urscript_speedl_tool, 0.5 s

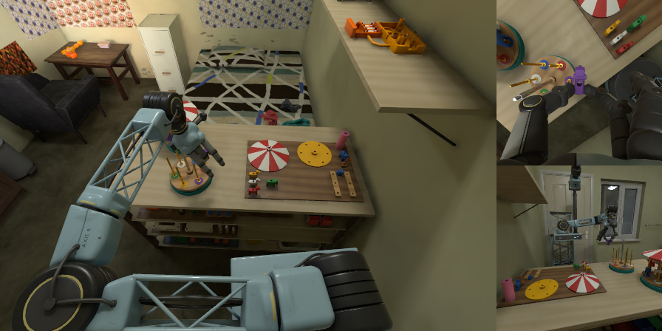R -190 638 549, 16 97 20, 72 2 -69, 12, tips 0 -19 175, 30 94 176, 0 17 178, -30 94 176. Camera 899, 0 79 61, 100 0 0

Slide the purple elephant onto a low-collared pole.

speedl(in_tool([-0.079, -0.065, 0.046, 0.00, 0.00, 0.00]), a=5)
rq_move(254)
set_thumb([0.000, 0.000, 0.000])
set_index([0.000, 0.000, 0.000])
set_middle([0.000, 0.000, 0.000])
set_ring([0.000, 0.000, 0.000])
